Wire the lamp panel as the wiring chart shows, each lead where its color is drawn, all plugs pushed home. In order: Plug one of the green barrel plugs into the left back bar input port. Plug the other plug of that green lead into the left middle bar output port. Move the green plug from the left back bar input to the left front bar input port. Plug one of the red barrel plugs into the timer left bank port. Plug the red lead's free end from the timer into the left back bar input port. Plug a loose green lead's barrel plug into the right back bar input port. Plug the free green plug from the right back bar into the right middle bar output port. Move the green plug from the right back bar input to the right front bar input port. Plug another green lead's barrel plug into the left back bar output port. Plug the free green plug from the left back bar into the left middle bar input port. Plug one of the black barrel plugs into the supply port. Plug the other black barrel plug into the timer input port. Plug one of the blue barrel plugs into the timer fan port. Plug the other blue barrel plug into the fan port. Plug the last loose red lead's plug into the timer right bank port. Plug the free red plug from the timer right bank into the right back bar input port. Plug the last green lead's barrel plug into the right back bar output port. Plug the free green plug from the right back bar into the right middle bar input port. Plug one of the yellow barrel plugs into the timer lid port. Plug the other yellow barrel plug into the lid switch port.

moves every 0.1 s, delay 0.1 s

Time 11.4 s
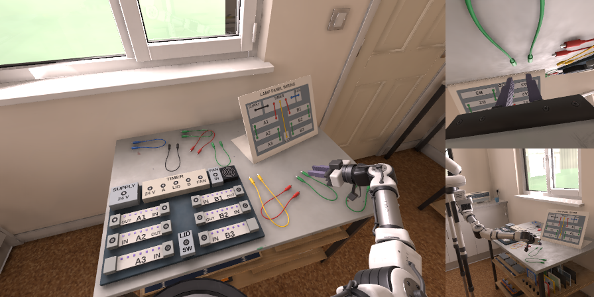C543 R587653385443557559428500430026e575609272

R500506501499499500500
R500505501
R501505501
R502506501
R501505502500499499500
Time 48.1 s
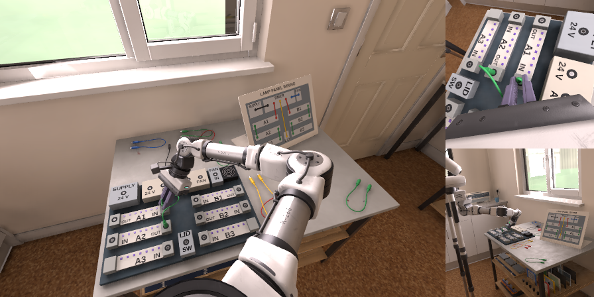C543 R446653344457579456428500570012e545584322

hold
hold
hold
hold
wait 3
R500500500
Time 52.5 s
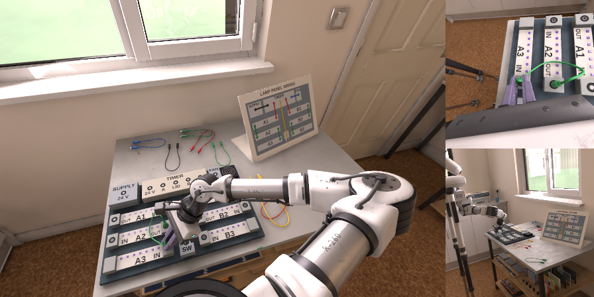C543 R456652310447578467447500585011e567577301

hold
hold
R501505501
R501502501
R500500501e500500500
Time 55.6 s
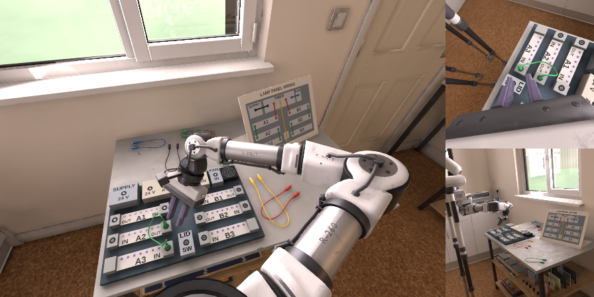C543 R464632321468582452416499554026e563569306

R505477520503470499500
R505482522503470499500
R506487525503471499500
R506491529503471499500
R506495532503471500500e472494519
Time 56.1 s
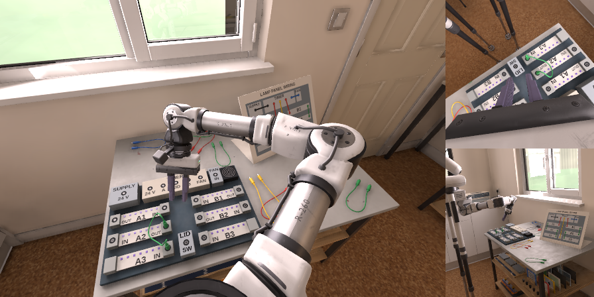C543 R466622331494585447400499510026e549564319

R506499534504470500500e471485516
R506501535504470501500e469475513
R506501536504471501500e471478511
R505501537504471501500e476490510
R505501537503471502500e477489508
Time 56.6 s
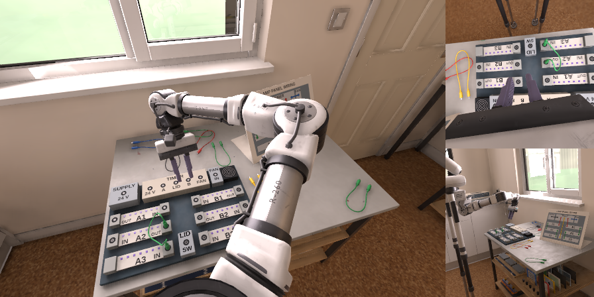C543 R469621350521588458411499454026e534556327

R505501537503470502500e479488506
R505500537503470502500e483493505
R504501537503470503500e487500505
R503501538502470503500
R503502537502470503500
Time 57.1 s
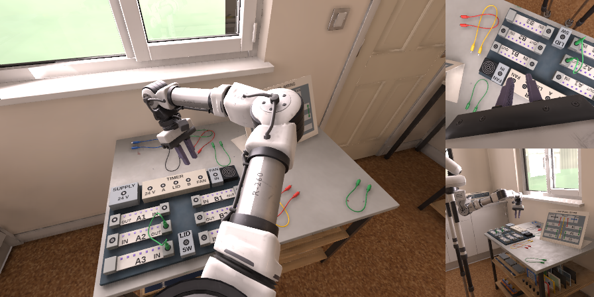C543 R471621369535591477447499415026e524553330

R503505536502471503500
R503508535502471504500
R502512534501470504500
R501515533501470504500
R501518531501470503500
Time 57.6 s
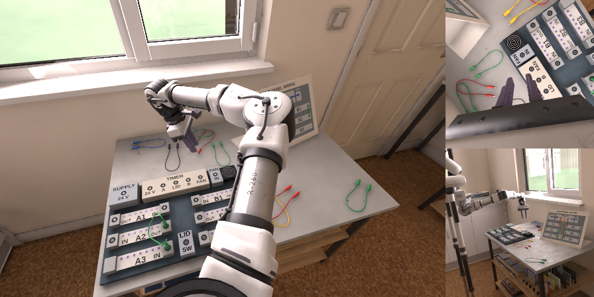C543 R472624387536593498497499400026e521555332

R501520530500470503500
R501522530499470504500
R500522530499471504500
R500521529499471503500
R500521528499470503500
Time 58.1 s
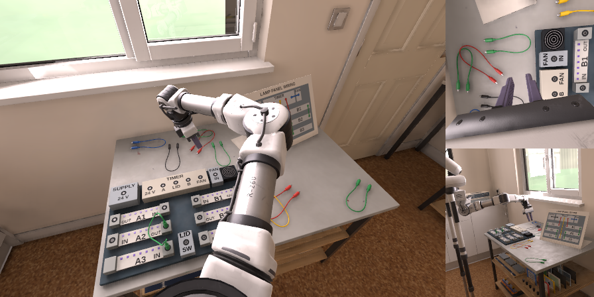C543 R473635403527595514547499412026e522562333

R500521528499470503500
R500522528498472503500
R499522527498475502500
R498523524498478502500
R498523521499483501500
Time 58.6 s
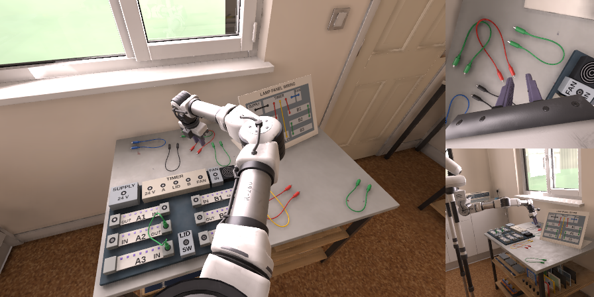C543 R473646417515597521583499444026e520571335

R497523519500488501500
R497521515500493501500
R497518511
R498513507
R498509504
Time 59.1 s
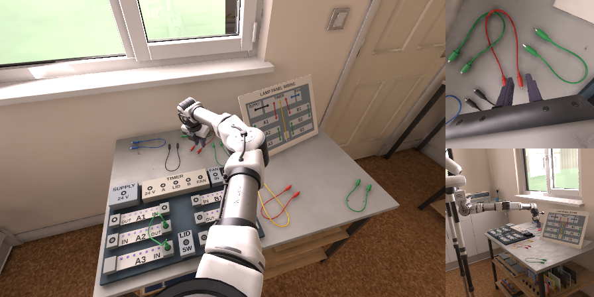C543 R471656425510597522591500458026e513580337

R500503503
hold
R500500500
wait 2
R499502498
R498504497
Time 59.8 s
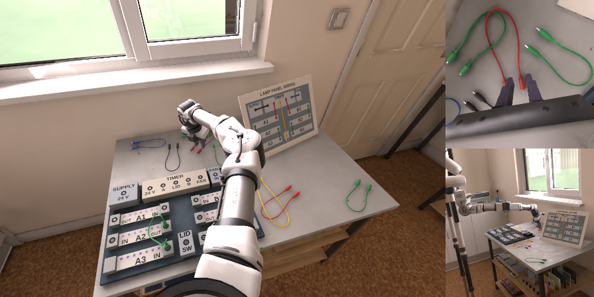C543 R471658426510597522591500458026e511581337

R498505496
R499504497
R499504497
R499504496
R499504496
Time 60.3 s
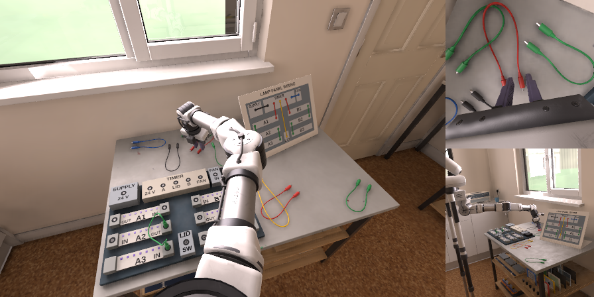C543 R470660424510597522591500458026e512582337

R499504497
R499505497
R498505497
R499505498
R499505498
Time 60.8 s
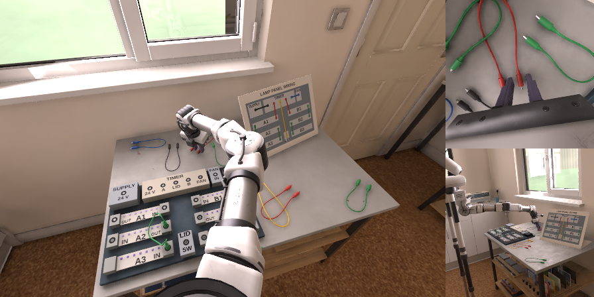C543 R470662423510597522590500457026e513583337

R499505498
R499505499
R499505500
R500505500
R500500500
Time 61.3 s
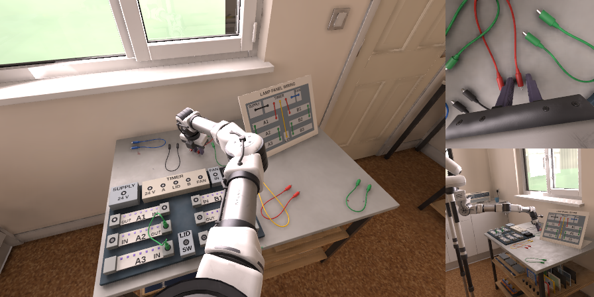C543 R469664422510597522591500458026e513584337

hold
hold
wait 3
R500500500500500500474
hold
hold
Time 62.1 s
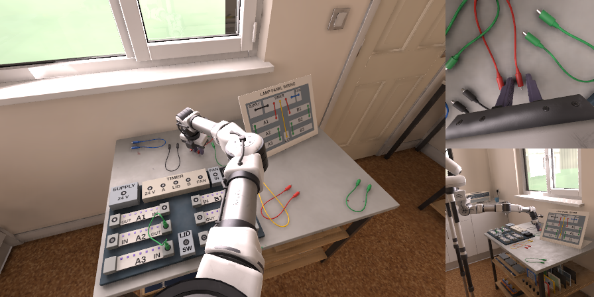C543 R469664422510597522591500458026e513584337

hold
hold
hold
R499499500
R497496498500501500500
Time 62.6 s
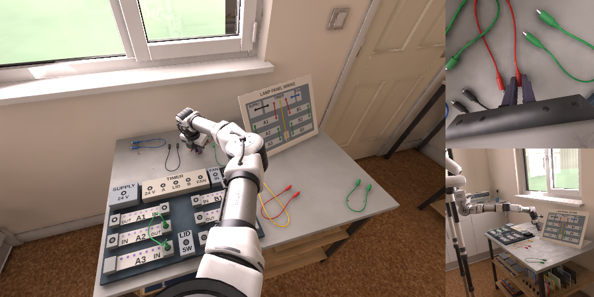C543 R469664422510597522591500458011e513584337

R494493496500503500500
R490491493500504500500
R483490488499506500500
R475489482499509500500
R468490477499511500500
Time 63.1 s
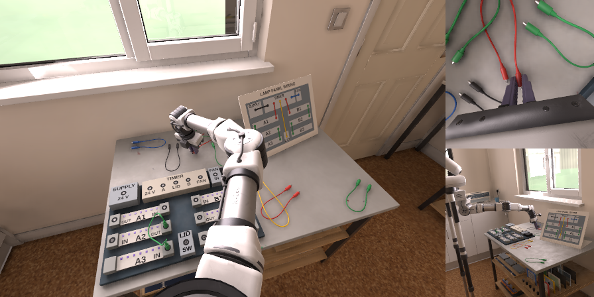C543 R464660418511597520587500451011e512581337

R462493472499512500500
R456496468499514501500
R453498466499515501500
R451499465499515500500
R450500464499515500500
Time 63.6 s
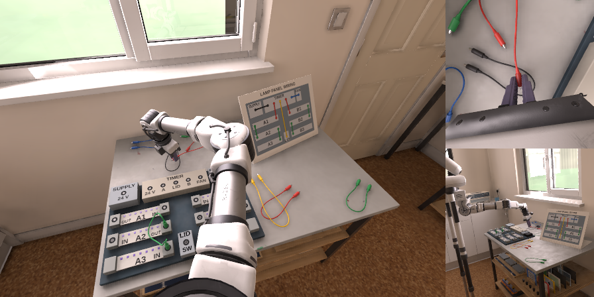C543 R443658402515598516573500432011e504578338

R452501465499515501500
R456504468499513501500
R462506473499511501500
R470509478500509501500
R478510483500507501500
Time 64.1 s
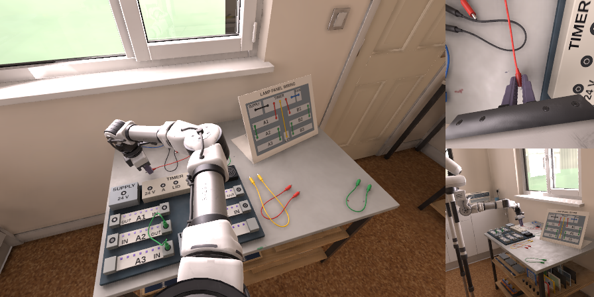C543 R420659386517598511555500417011e489579339

R486510489500504500500
R492509495500502500500
R496507498500501500500
R499505499500501500510
R500502500500501500506
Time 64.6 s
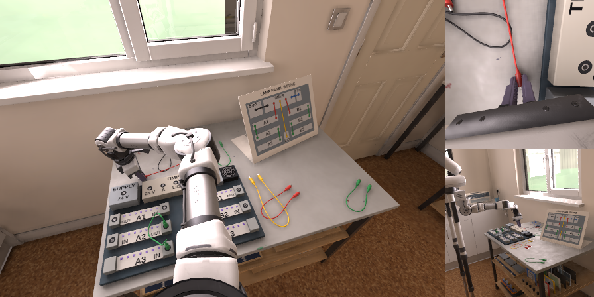C543 R415664382518598510550500414011e483582338

hold
hold
hold
hold
hold
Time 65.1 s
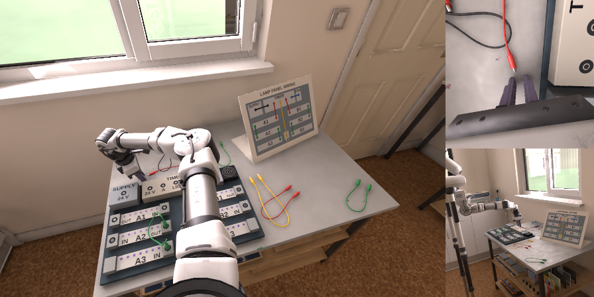C543 R415664382518598510550500413017e483582338

hold
R500500500500500501500
R500500500497499506500
R500500500493499512500
R501500500491500515500
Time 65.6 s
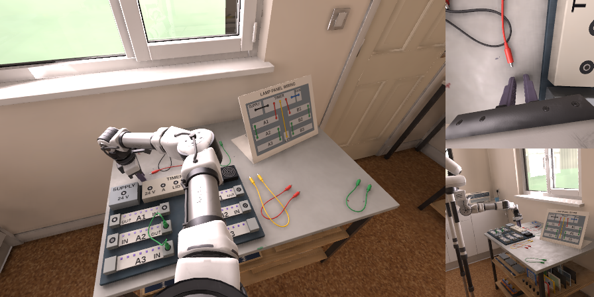C543 R415664382512599507550500414017e485582338

R500500500491500516500
R499500500491500516500
R500499500491500516500
R500499500491500516500
R500498500491500516500
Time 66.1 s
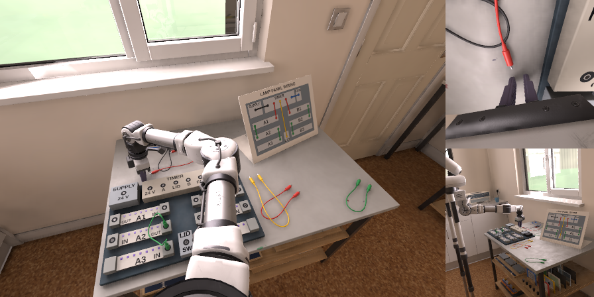C543 R415664382485598491550500414017e497589338

R499498500491500516500
R500498500491501516500
R500499500491500516500
R500499500491500516500
R499499499491500516500
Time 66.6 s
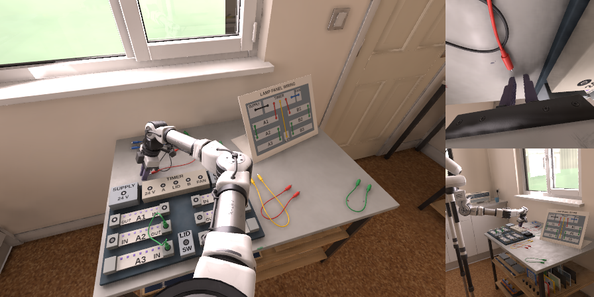C543 R415663382458588476550501414017e505598336

R499499499491500515500
R499500499491500515500
R499500499491500516500
R499499499491500516500
R499499499491500515500
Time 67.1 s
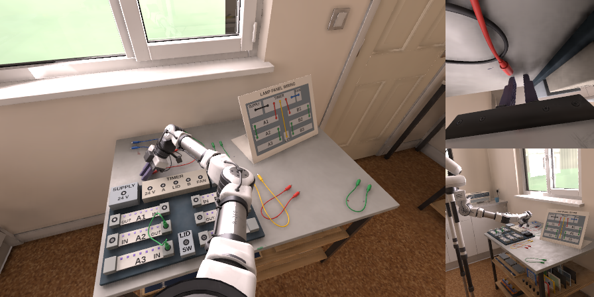C543 R414663382436568464550501413017e507609332

R499501500494500510500
R499503500
R500503500
R500504500
R500500500
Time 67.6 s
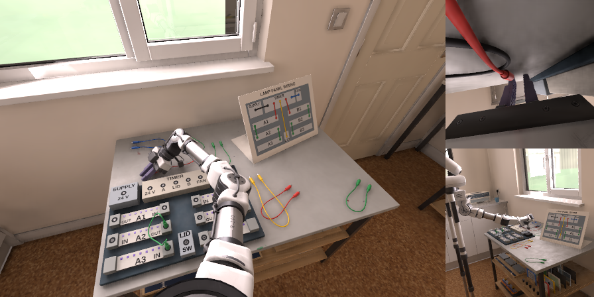C543 R414663382429557459550501413017e504613331

hold
hold
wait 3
R501499500500500500509
R503492502500500499500
R507482505502501497500
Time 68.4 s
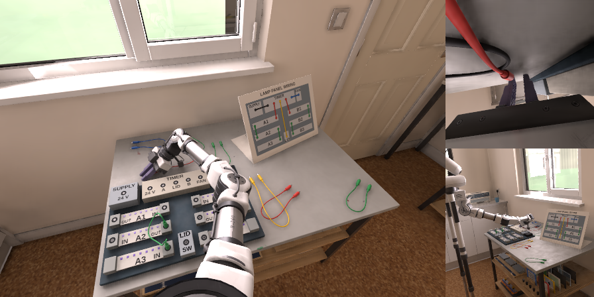C543 R414663381429557459550500413017e505613330

R514469511504502492500
R521461515506502488500
R523462516507502488500
R520472514506501490500
R512485509503501494500
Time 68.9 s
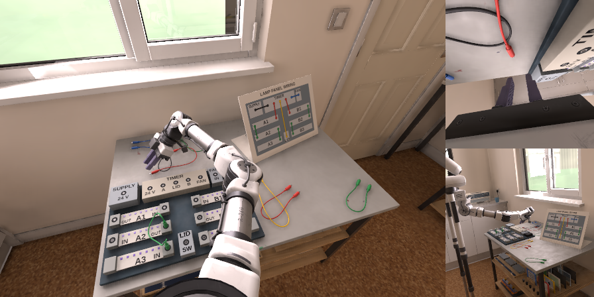C543 R422648387437570466547500412026e512602334

hold
R500500500500500499500
hold
R500500500
R504502503498499503500
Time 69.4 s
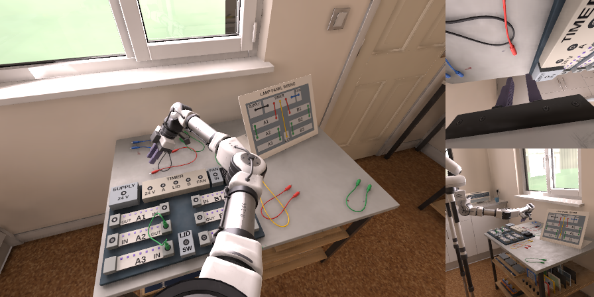C543 R425644389441574469547500412026e513598334

R507504505497498507500
R508508506496498509500
R507511506495498508500
R505515506495498508500
R504518504496498508500
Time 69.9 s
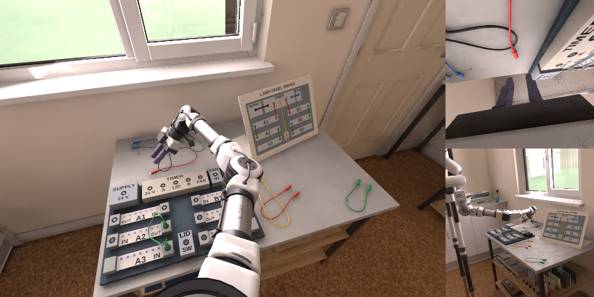C543 R428647392434566463549500413026e510601334

R500519501497499506500
R497517499
R495513498
R496510498
R498506499
